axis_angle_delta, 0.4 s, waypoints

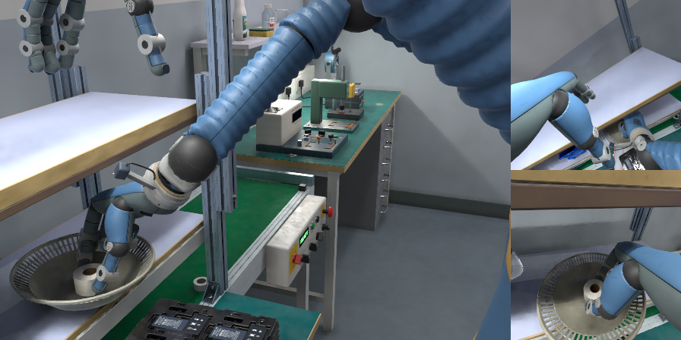R 852 122 988, 24 40 -88, 86 -51 0, 35, tips 27 33 198, 27 115 200, 11 72 101, -18 68 90. L 747 139 1395, 0 0 -100, -100 0 0, 154, tips 26 17 196, 37 -167 198, 7 -168 200, -22 -169 194. Camera 222 790 1509, 37 -86 -35, -92 -39 -2

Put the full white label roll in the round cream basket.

right position: 0.0 0.0 -0.1; gripper: 4.6; thumb: 0.0 -0.9 0.0; index: 0.0 1.0 0.0; middle: 0.0 -0.1 0.5; ring: 0.0 -0.2 0.4
left position: 0.0 0.0 0.0; rotation: 0.60 -0.79 0.13 0.1
